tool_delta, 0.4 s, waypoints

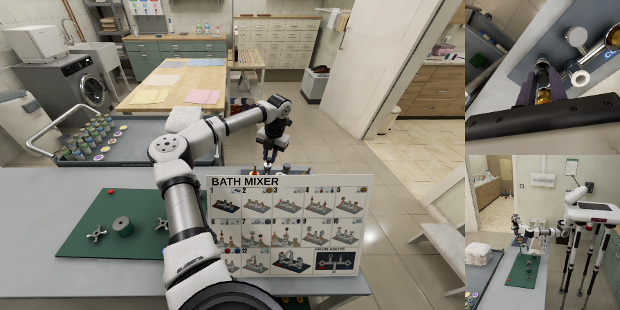R 147 488 533, 0 100 0, 83 0 -56, 22. Base. Camera 1462, 0 66 75, 100 0 0

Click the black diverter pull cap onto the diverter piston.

R500500492500500499490 B500500500
